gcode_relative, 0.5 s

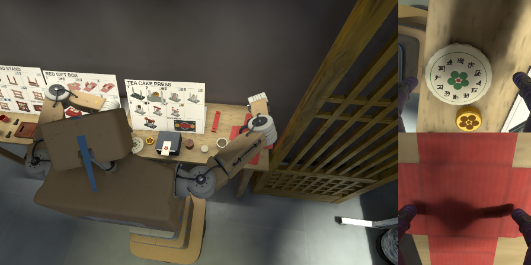R 435 -495 32, -1 0 -100, 15 99 0, 117, tips 0 -67 146, 0 67 147. L 318 165 45, 0 0 -100, 96 27 0, 118, tips 0 68 146, 0 -66 147. Base. Camera -179 -340 1148, 47 11 -88, 13 -99 -5

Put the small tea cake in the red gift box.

T1 G91 G1 X-4.0 Y5.3 Z-15.4 A0.4 B0.1 C-2.0 S117.9
T2 G91 G1 X-5.1 Y-8.8 Z-25.4 A-0.3 B0.3 C0.0 S117.6
